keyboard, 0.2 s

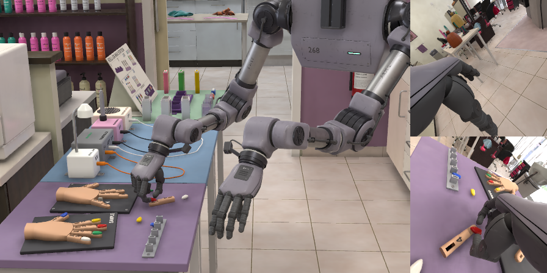R -178 725 1690, 0 100 -1, -60 -1 -80, 10, tips 16 29 108, 22 63 109, 5 44 74, -11 40 66, -27 37 59. L 38 600 1258, -11 99 -9, 48 14 87, 96, tips 15 12 123, 26 -105 124, 5 -106 125, -16 -106 122, -40 -102 103. Base. Camera 739, -1 30 95, 100 2 0

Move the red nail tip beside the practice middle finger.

R> x7 thumb 0 2 0 index 0 -2 0
